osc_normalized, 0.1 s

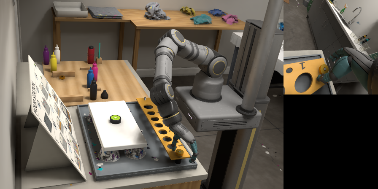R 335 417 61, 0 0 -100, -61 79 0, 63, tips 18 1 104, 18 76 105, 4 76 106. Base. Camera 776 1264 741, -27 -85 -45, -96 26 10

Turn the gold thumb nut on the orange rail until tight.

[0.012, -0.018, -0.004, 0.000, 0.000, 0.000, -0.52, -0.012, 0.001, 0.000, 0.000, 0.000, 0.000, 0.000, 0.000, 0.000, 0.000, 0.000, 0.000]
